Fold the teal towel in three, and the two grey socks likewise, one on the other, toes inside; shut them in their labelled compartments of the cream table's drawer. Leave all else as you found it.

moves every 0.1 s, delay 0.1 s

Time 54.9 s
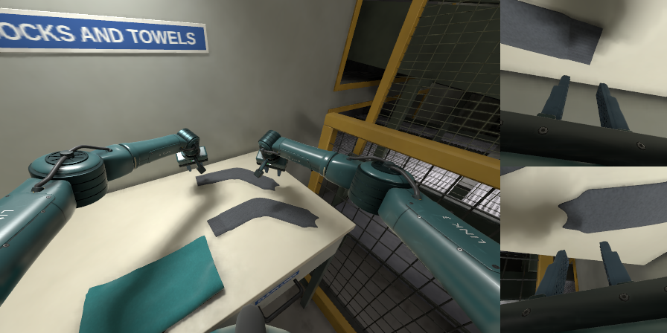C533 R526604396517587546408497540043e562551310 L439604404483586549408504461037e423544308 E500534

E560532
E556530
hold
hold
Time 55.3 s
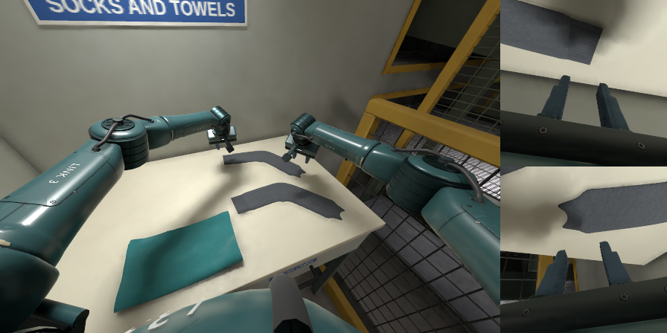C540 R559602388526587541418497557043e577548298 L475602414493586551402504480037e441541323 E512540

hold
hold
hold
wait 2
R502514499499502501500 L501514500
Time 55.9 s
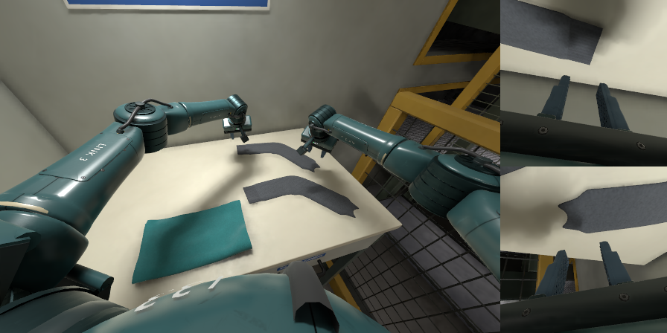C541 R568601385528587540422497562043e581548293 L486601416496586552401504486037e447541327 E515542

R504528498498503501500 L501528500
R504537498498504501500 L502537501
R503535499499504502500 L502535501500501500500
R502529499 L501529500
